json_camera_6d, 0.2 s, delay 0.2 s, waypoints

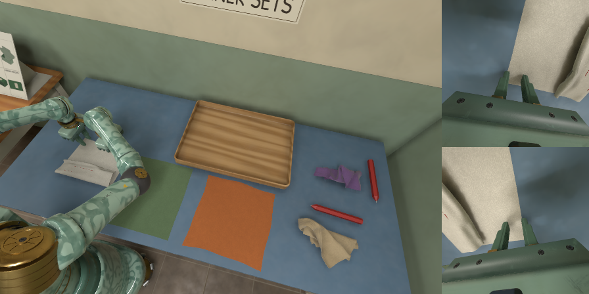R -451 15 969, -5 56 83, 29 -78 55, 26. L -604 -31 988, -4 54 84, -28 80 -53, 26. Base. Camera 874, 5 -53 -85
{"right": {"position": [-0.451, 0.015, 0.969], "rotation": [-0.956, -0.266, 0.120, 0.287, -0.784, 0.550], "gripper": 0.026}, "left": {"position": [-0.604, -0.031, 0.988], "rotation": [0.958, 0.261, -0.118, -0.282, 0.799, -0.530], "gripper": 0.026}, "base": [0.000, 0.000, 0.000]}

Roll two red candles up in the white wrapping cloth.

{"right": {"position": [-0.450, 0.015, 0.973], "rotation": [-0.955, -0.271, 0.123, 0.293, -0.780, 0.554], "gripper": 0.026}, "left": {"position": [-0.602, -0.032, 0.991], "rotation": [0.956, 0.267, -0.125, -0.292, 0.796, -0.531], "gripper": 0.026}, "base": [0.000, 0.000, 0.000]}
